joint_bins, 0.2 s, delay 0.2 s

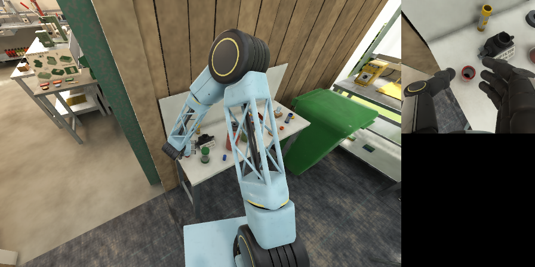R joints -4 39 32 130 67 -49 51, 651 203 117, 64 -18 -75, -21 -98 6, 53, tips 0 -39 176, 30 37 178, 0 37 178, -30 37 178. Torso joints 523. Camera 20 192 876, 69 -10 -72, -14 -99 0

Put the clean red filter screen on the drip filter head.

128 130 127 127 126 127 130 87 128 128 128 128 128 128 128 128 128 128 128 128 128
